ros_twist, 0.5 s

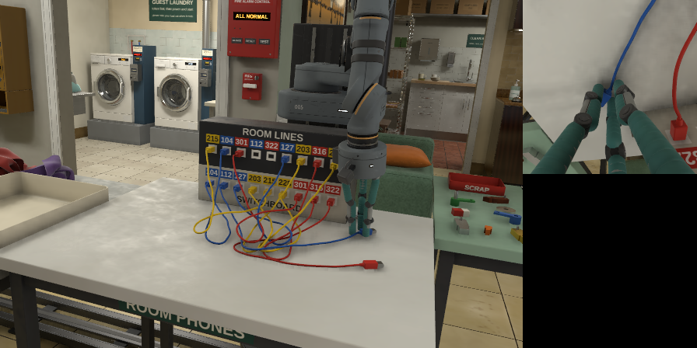R 442 207 19, -13 6 -99, 47 -87 -12, 19. Base. Camera 1434 292 396, -92 -30 -26, -32 94 5

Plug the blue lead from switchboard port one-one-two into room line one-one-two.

twist: {linear: {x: 0.000, y: 0.002, z: 0.187}, angular: {x: 0.01, y: 0.00, z: 0.28}}
gripper: {position: 0.010}
cmd_vel: {linear: {x: 0.000, y: 0.000}, angular: {z: 0.000}}
